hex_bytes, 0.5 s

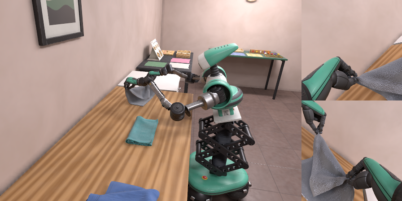R -3 605 1835, -42 90 6, -89 -43 13, 0, tips 15 36 126, 25 48 125, 4 50 125, -10 43 56, -22 42 51. L -163 583 1625, -51 81 29, 70 58 -41, 0, tips 15 -36 125, 25 -50 125, 2 -47 125, -10 -43 56, -22 -42 51. Base. Camera 1540, 1 39 92, 100 -3 0

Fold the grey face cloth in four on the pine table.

7318BF9AD8A57F1837FFF80080080080080080080080080080080080080080080084D773A0783981582FFFF800800800800800800800800800800800800800800800800800800
